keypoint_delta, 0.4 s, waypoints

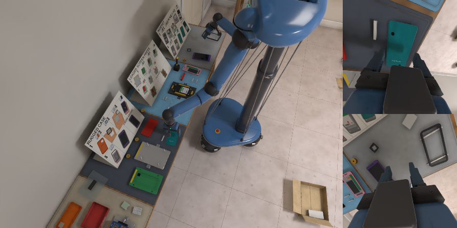R 243 1373 1611, -27 93 24, 65 -1 76, 50. L -48 1474 749, 10 99 -6, 95 -11 -28, 79. Base. Camera 1518, -3 85 52, 100 4 0

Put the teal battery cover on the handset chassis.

R500500500 L496526498506496500507501500 B500500500
